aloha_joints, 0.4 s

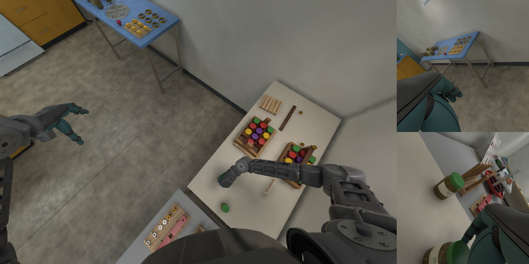R joints 19 52 -84 96 89 -41 -128, 189 -161 876, 19 26 -95, -81 58 0, 28, tips 14 16 124, 15 73 126, 6 44 74, -10 41 66. L joints 8 61 8 130 56 -89 31, 461 363 1350, 0 0 -100, -100 0 0, 96, tips 15 12 123, 21 -106 124, 4 -106 125, -13 -107 122. Torso joints 645. Base. Camera 213 -10 1782, 33 -6 -94, -18 -98 0
[0.140, 1.073, 0.146, 2.267, 0.981, -1.557, 0.536, 1.00, 0.015, 0.012, 0.123, 0.021, -0.106, 0.124, 0.004, -0.106, 0.125, -0.013, -0.107, 0.122, 0.340, 0.904, -1.461, 1.679, 1.548, -0.717, -2.230, 0.29, 0.014, 0.016, 0.124, 0.015, 0.073, 0.126, 0.006, 0.044, 0.074, -0.010, 0.041, 0.066, 0.645, 0.000, 0.000, 0.000]

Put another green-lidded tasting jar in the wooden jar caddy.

[0.140, 1.073, 0.145, 2.267, 0.981, -1.556, 0.536, 1.00, 0.015, 0.012, 0.123, 0.021, -0.106, 0.124, 0.004, -0.106, 0.125, -0.013, -0.107, 0.122, 0.344, 0.918, -1.461, 1.705, 1.539, -0.721, -2.212, 0.10, 0.016, 0.043, 0.118, 0.018, 0.047, 0.118, 0.006, 0.044, 0.071, -0.010, 0.041, 0.063, 0.645, 0.000, 0.000, 0.000]
